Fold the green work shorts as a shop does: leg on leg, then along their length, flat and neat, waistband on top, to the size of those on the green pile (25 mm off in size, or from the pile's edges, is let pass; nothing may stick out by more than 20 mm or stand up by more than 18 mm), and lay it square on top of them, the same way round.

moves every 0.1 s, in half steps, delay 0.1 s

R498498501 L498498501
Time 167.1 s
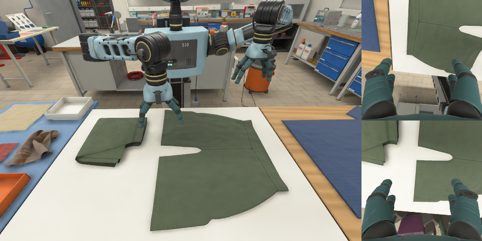C539 R483583354500600500599500513111t519434631i519566631m481566631r481434631e424539402 L571570404500600500401500487112t519566631i519434631m481434631r481566631e613530467

B497503498
B490511494
B480523489
B471534484
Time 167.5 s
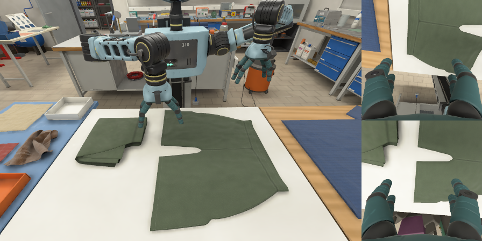C539 R483584357500600501599500512111t519434631i519566631m481566631r481434631e426539408 L572570406500600501401501488112t519566631i519434631m481434631r481566631e617530469

R509494513 B464542480
B461546478
B461546477
L498502498 B463543478
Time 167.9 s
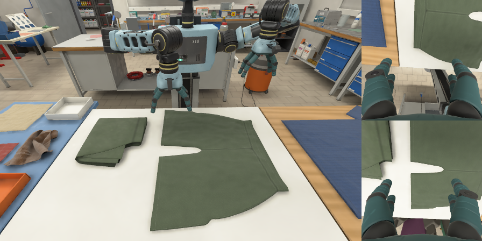C539 R493583378500600500600500506111t519434631i519566631m481566631r481434631e438539430 L585570421500600500400500494112t519566631i519434631m481434631r481566631e631530479

B468538481
B475529486
B485518491
hold
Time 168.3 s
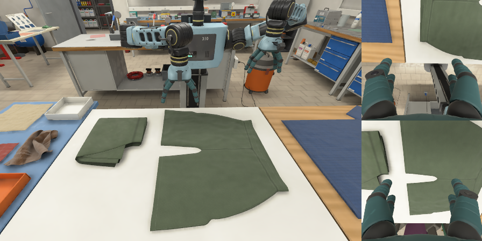C539 R500583390499600500600501501111t519434631i519566631m481566631r481434631e446539444 L593571429500600500400500499112t519566631i519434631m481434631r481566631e642529485

hold
hold
hold
hold
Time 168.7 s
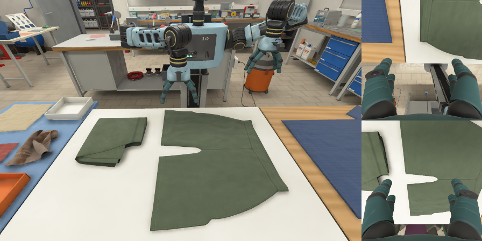C539 R498584389500600501600500501111t519434631i519566631m481566631r481434631e446539444 L591571428500600500400500499112t519566631i519434631m481434631r481566631e642530485

hold
hold
hold
hold
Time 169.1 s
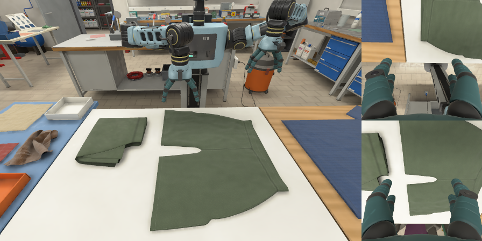C539 R499583390500600500600500501111t519434631i519566631m481566631r481434631e446539444 L592571429500600500400500499112t519566631i519434631m481434631r481566631e642530485

hold
hold
R498504512500494500500t500502500i500498500m500498500r500502500 L500506502500494500500t500498500i500502500m500502500r500497500
R495510517500488500500t500512500i500488500m500488500r500512500 L498512500500488500500t500488500i500512500m500512500r500488500
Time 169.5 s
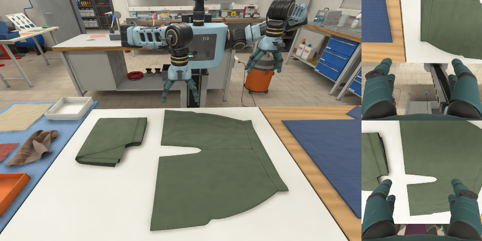C539 R499583390500600500600500502111t519435631i519565631m481565631r481435631e446539445 L592571429500600500400500498112t519566631i519434631m481434631r481565631e642530485

R492516523500482500500 L496522497500482500500t500488500i500512500m500512500r500488500
R491520529500480500500t500511500i500489500m500489500r500511500 L494526497500480500500t500489500i500511500m500511500r500489500
R490522535500476500500t500511499i500490499m500490499r500510499 L494530497500476500500t500489500i500511500m500511500r500489500
R490526539500472500500t500511500i500489500m500489500r500511500 L494534499500472500500t500489500i500511500m500511500r500489500
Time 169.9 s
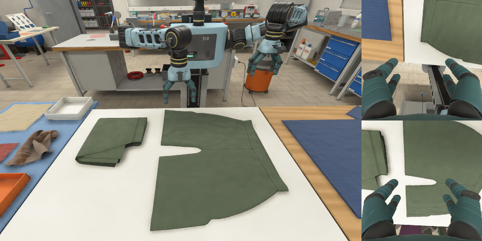C539 R498586393500600500599500512086t519450631i519552631m481552631r481448631e442541445 L592574428500600500401500488086t519551631i519448631m481448631r481552631e642531485

R489528543500468500500t500511500i500489500m500489500r500511500 L494538497500468500500t500489500i500511500m500511500r500489500
R489532545500466500500t500512500i500488500m500488500r500512500 L494540497498466500500t500489500i500511500m500511500r500489500
R488534549500464500500t500512500i500489500m500489500r500511500 L493544495498464500500t500489500i500511500m500511500r500489500
R488536551502462500500t500506500i500489500m500489500r500511500 L493548495500462500500t500490500i500511500m500511500r500489500
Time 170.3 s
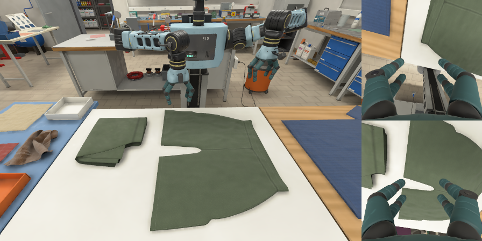C539 R496591400499600499596501529057t519465631i519538631m481538631r481462631e436543447 L591581427500600500404500471059t519536631i519461632m481461632r481539632e642532484

R485538554502460498500t500505500i500495500m500495500r500505500 L493550493500460500500t500495500i500505500m500505500r500495500
R485542556502456498500t500503500i500495500m500495500r500505500e463514518 L493552493500458500500t500497500i500505500m500505500r500495500
R484544560500454500500t500508499i500490498m500490498r500510498 L493554493500456500500t500496499i500505499m500505499r500495499e499516484
R484544560500454500500t500501500i500497500m500497500r500503500 L493556493498454500500t500491498i500513497m500513497r500487497e499518484
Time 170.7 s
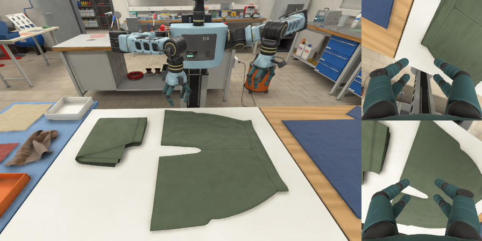C539 R494598408500600500587500550043t519471631i519530631m481530631r481470631e430546450 L590589425500600500413500450045t519530631i519468631m481468631r481531631e642533482

R486544563500454500500 L493558495498452500500t500500499i500502500m500502500r500499500e499524482
R486544563502452500500 L493560493498452500500t500503500e499526480
R486546565502452500500 L493560493500452500500
R484546564502452500500i500501500m500501500r500499500 L493560493500452500500t500502501
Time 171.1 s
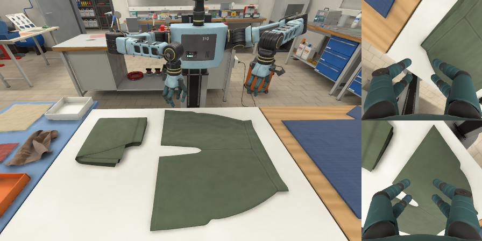C539 R492605417500600500571501570043t519470631i519529631m481529631r481471631e424548454 L589598424500600500429500430042t519529630i519471631m481471631r481529631e642537479

R484546564500452500500 L493558493500452500500r500501500
R484544562500452500500 L493558493498452500500i500499500m500499500
R486544561500454500500 L493556493498454500500
R486542559502454500500 L495556493498454500500e493524479
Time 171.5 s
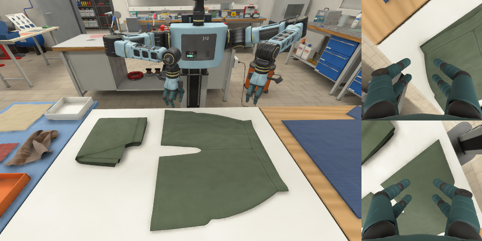C539 R490612427500600499551501586044t519470631i519530631m481530631r481470631e419552457 L588608422500600500449500414044t519530631i519470631m481470631r481530631e641539476

R486542559502456500500 L495554493500456500500e493524479
R487540557502458500500 L495552493500458500500
R487538553500460500500 L495548495500460500500
R488536551500462500500 L495546495498462500500
